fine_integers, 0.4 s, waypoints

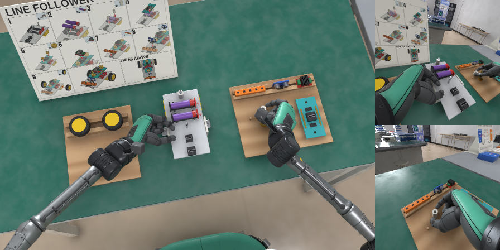R 523 -229 33, 47 31 -82, 55 -84 0, 15, tips 15 26 124, 15 69 126, 6 44 74, -10 40 66, -22 39 60. L 492 47 76, -10 -75 -66, -99 13 0, 4, tips 16 -33 124, 16 -60 125, 6 -44 74, -10 -40 66, -21 -39 59. Base. Camera 171 58 1136, 30 -5 -95, -18 -98 0
52266,-22894,3317,-27273,-8137,-8471,1545,1503,2578,12416,1488,6876,12552,641,4369,7402,-982,4009,6620,-2156,3943,5958,49191,4686,7648,15913,-18042,7201,391,1601,-3299,12430,1569,-6016,12523,644,-4364,7407,-980,-4022,6582,-2130,-3932,5946,0,0,0

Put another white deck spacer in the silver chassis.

52380,-22906,3238,-27280,-8133,-8444,475,1514,3255,12418,1595,5851,12566,635,4390,7416,-983,4009,6623,-2172,3942,5902,49244,4782,6810,15981,-18095,7113,352,680,-3318,12356,1566,-6080,12550,639,-4356,7408,-986,-4031,6652,-2082,-3914,5949,-9,-10,0
